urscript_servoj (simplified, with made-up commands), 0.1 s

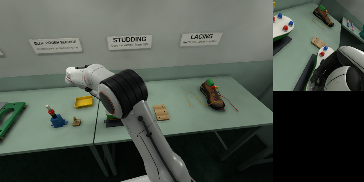R joints -31 34 82 -63 108 101, 597 183 143, 1 0 -100, -13 -99 0, 0, tips 17 57 175, 35 81 178, 9 69 174, -15 61 79, -31 59 73. Torso joints 538. Base. Camera 24 140 761, 73 -17 -67, -22 -97 0
servoj([-0.5390, 0.5920, 1.4318, -1.0985, 1.8787, 1.7617])
rq_move(255)
set_thumb([0.017, 0.057, 0.175])
set_index([0.035, 0.081, 0.178])
set_middle([0.009, 0.069, 0.174])
set_ring([-0.015, 0.061, 0.079])
set_little([-0.031, 0.059, 0.073])
set_torso([0.538])
set_base([0.000, 0.000, 0.0000])

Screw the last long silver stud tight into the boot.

servoj([-0.5264, 0.6255, 1.3825, -1.0971, 1.9506, 1.7724])
set_thumb([0.026, 0.081, 0.166])
set_index([0.031, 0.067, 0.173])
set_middle([0.008, 0.063, 0.172])
set_ring([-0.015, 0.062, 0.079])
set_little([-0.030, 0.059, 0.073])
